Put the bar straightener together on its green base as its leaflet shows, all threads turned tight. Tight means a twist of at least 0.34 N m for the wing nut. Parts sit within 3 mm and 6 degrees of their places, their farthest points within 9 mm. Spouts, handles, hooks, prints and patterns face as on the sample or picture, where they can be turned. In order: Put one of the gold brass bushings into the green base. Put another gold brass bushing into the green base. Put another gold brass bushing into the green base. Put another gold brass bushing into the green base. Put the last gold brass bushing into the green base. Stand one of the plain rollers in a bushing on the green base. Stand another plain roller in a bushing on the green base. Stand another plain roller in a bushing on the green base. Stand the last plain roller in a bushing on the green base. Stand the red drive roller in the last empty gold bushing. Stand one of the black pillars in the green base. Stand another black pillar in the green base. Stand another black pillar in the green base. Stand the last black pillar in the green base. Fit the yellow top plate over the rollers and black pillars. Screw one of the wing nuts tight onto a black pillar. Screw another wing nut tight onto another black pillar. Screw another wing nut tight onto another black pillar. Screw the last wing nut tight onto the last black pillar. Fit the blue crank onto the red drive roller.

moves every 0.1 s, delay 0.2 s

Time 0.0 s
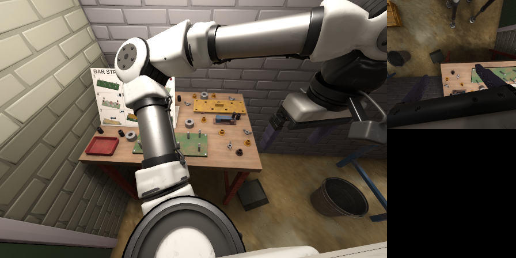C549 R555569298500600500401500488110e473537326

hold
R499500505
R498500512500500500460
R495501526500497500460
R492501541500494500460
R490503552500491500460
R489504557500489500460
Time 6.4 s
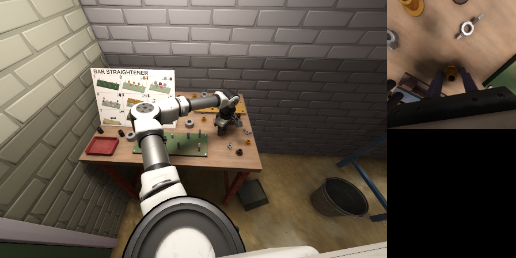C549 R539655377500600500432500427042e463582331

hold
R500500500500500500467
hold
hold
hold
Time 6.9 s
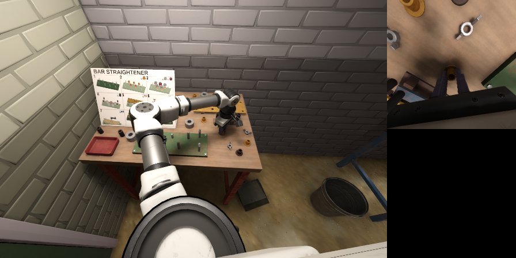C549 R539654377500600500432500427020e463582331

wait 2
R500494500
R500485500
R497470499
R492459497
R483453492
R474456487e474479486
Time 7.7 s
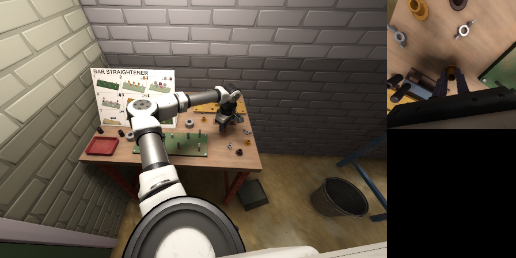C549 R539646377500600500432500427020e462579331

R464464483e464484479
R457474480e461488475
R452483478e458491470
R450491476e458495466
R449497475e458499462
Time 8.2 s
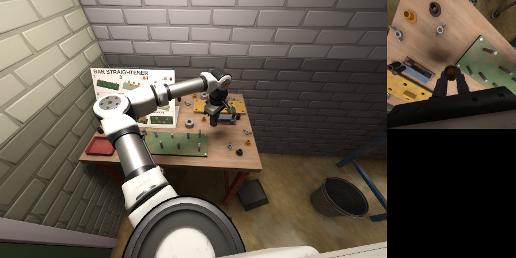C549 R522628369501600500432500427020e448569323

R449500475
R449503476
R450507477
R454513478
R461517481
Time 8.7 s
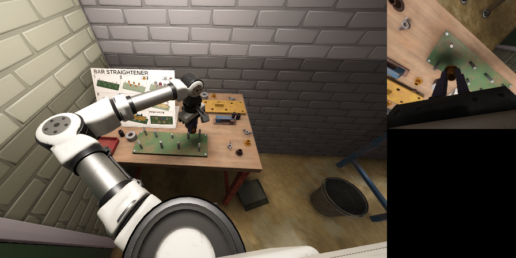C549 R496627357501600500432500427020e427568303

R474518487
R487515494
R496509498
R499503500
hold
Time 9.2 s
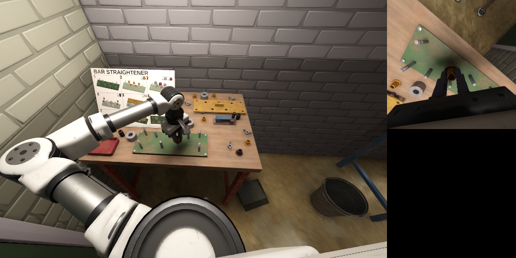C549 R482635350500600500432500427020e417572288

hold
R500503501
R500506501
R500508500
R500507500
R500507500
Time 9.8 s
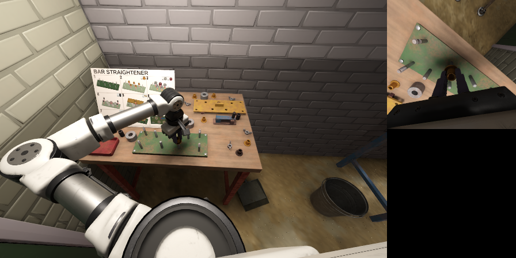C549 R482637350500600500432500427020e417573288

R500508500
R501510500
R500510500
R500506500
hold
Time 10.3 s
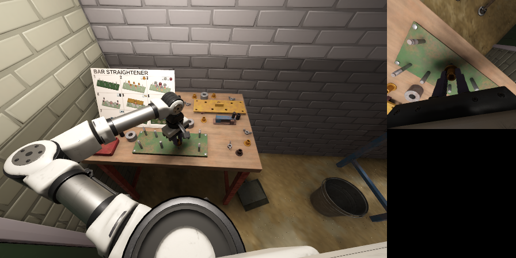C549 R482641350500600500432500427020e417575288

hold
R500504500
R500510500
R500516500
R500519500
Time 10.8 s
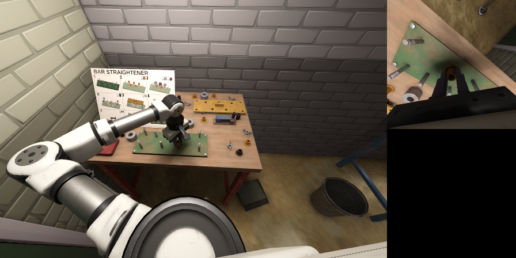C549 R482644350500600500432500427020e417576288

R501517500
R500512500
R500505500
Re500506499
hold
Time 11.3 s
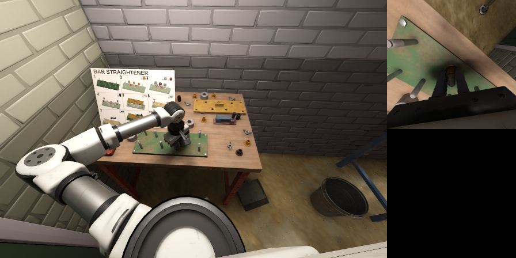C549 R482651350500600500432500427020e417580288

hold
R500501500500500500511
hold
hold
hold
R500499500
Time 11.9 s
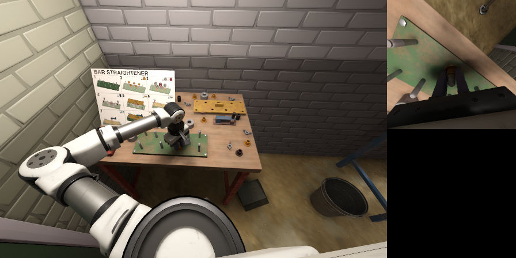C549 R482651350500600500432500427020e417581288

R500493500
R500484500
R500471500
R502462502500500500514
R508462512
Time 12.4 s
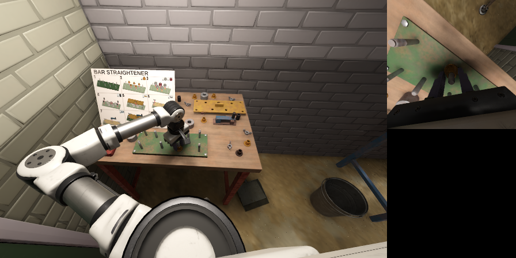C549 R482647350500600500432500427031e417578288

R516470524
R524480536
R529488544
R532493548
R533497550
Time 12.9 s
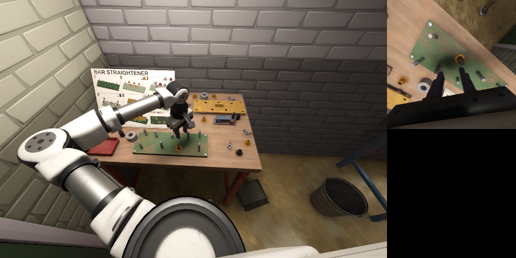C549 R488633358500600500432500427044e422572297

R533501550
R532505549
R532510548
R530516546
R526526539
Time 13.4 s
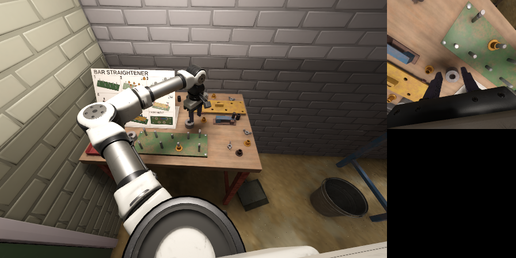C549 R504631383501600499432499427045e442571319

R519534530
R511532518
R504523509
R500513502
R499505500501500500500
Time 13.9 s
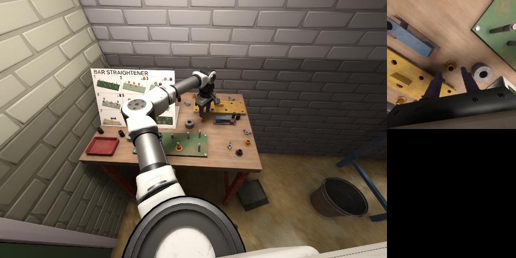C549 R516645401500600499432499427045e461579330

hold
hold
R499504499
R498509499
R498515499
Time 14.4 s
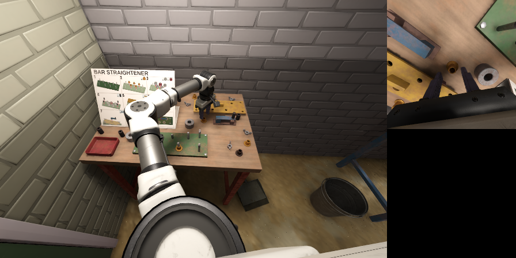C549 R516647401500600500432500427045e461580330

R499518500
R500517500
R500512500
R500506500
hold
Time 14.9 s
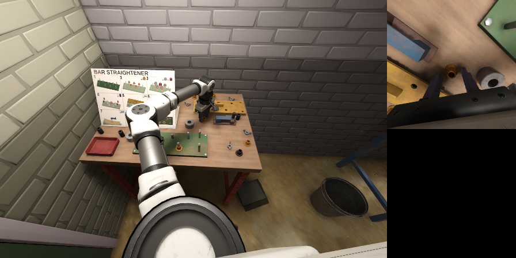C549 R515654401500600500432500427045e461583330

hold
R500500500500500500460
R500500500500500500460
R500500500500500500460
hold
R500500500500500500471
hold
